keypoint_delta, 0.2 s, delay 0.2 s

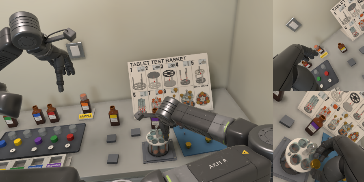R 49 612 659, 0 100 0, 5 0 100, 22, tips 15 28 124, 24 66 125, 5 65 125, -9 42 56, -22 42 51. L -271 314 642, 0 100 0, -2 0 -100, 96, tips 15 12 123, 21 -106 124, 4 -106 125, -13 -107 122, -28 -104 102. Base. Camera 721, -6 51 86, 99 11 0

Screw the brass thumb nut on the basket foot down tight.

R501500499513500500485499506t500500500i500501500m501501500r499498506l501498505 L500500500 B500500500
